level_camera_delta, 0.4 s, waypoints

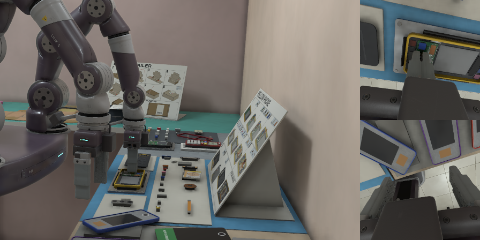R -168 333 964, 0 100 0, -18 0 -98, 94. L -124 430 1422, 0 100 0, -2 0 -100, 3. Base. Camera 455, 1 19 98, 100 -5 0

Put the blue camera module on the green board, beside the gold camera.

R499499500500500500500 L533482490500501500527
